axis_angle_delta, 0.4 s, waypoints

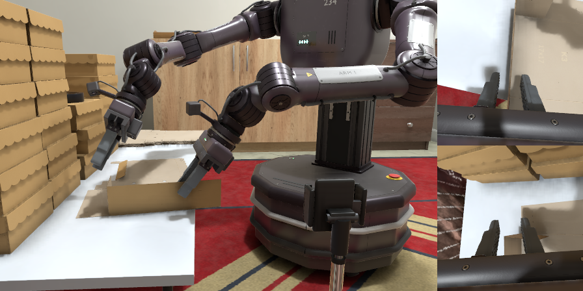R 751 -159 427, 64 10 -76, -47 -74 -49, 30. L 639 -28 372, 46 -40 -79, -59 -80 6, 30. Camera 1114 491 616, -73 -65 -22, -66 75 0

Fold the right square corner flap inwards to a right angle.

right position: -1.9 2.0 0.1; rotation: -0.80 0.60 -0.05 4.0
left position: -0.7 0.7 1.3; rotation: -0.99 0.09 0.13 0.3
